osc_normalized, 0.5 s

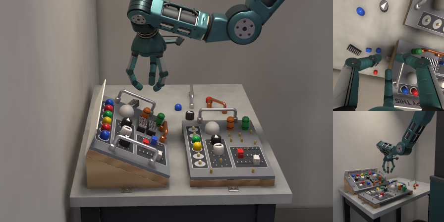R 513 115 990, -1 0 -100, -17 99 1, 37, tips 0 -27 152, 23 13 152, -24 14 152. Base. Camera -84 1463 1546, 34 -85 -40, -93 -38 1

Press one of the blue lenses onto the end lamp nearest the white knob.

[0.210, -0.117, -0.059, -0.003, 0.008, -0.150, 0.50, 0.000, 0.000, 0.000, 0.000, 0.000, 0.000, 0.000, 0.000, 0.000, 0.000, 0.000, 0.000]
